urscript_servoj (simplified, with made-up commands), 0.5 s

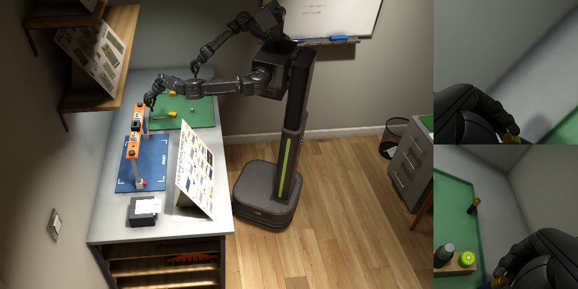R joints 99 31 -123 93 53 -56 94, 610 -160 112, 1 -1 -100, 97 -23 1, 6, tips 13 31 104, 19 49 105, 4 49 105, -9 35 47, -18 35 43. L joints 87 31 -108 63 59 -56 75, 698 253 113, 0 0 -100, -90 -44 0, 6, tips 13 -29 104, 20 -46 105, 6 -49 106, -8 -34 48, -18 -34 43. Torso joints 759. Base. Camera -346 1621 1386, 30 -66 -69, -92 -40 -2
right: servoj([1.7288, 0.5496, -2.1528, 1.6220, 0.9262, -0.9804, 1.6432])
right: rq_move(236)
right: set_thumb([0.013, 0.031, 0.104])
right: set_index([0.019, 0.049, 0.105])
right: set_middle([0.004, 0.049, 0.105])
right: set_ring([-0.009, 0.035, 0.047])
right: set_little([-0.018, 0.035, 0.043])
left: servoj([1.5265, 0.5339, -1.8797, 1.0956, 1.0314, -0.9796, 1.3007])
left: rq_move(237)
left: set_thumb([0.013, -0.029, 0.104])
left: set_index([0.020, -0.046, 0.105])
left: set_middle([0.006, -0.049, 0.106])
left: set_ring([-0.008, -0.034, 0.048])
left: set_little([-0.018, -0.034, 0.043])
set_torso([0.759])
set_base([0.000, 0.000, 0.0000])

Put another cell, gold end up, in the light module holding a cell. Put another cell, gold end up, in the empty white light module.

right: servoj([1.9594, 0.5930, -2.0715, 1.7304, 1.1975, -0.9712, 1.2710])
right: rq_move(255)
right: set_thumb([0.014, 0.043, 0.100])
right: set_index([0.018, 0.042, 0.102])
right: set_middle([0.004, 0.043, 0.102])
right: set_ring([-0.009, 0.036, 0.046])
right: set_little([-0.018, 0.034, 0.043])
left: servoj([1.7590, 0.6155, -1.8268, 1.4131, 1.1677, -1.1125, 1.1194])
left: rq_move(255)
left: set_thumb([0.014, -0.042, 0.100])
left: set_index([0.018, -0.040, 0.103])
left: set_middle([0.005, -0.041, 0.102])
left: set_ring([-0.008, -0.034, 0.047])
left: set_little([-0.018, -0.035, 0.042])
set_base([0.000, 0.000, -0.0002])
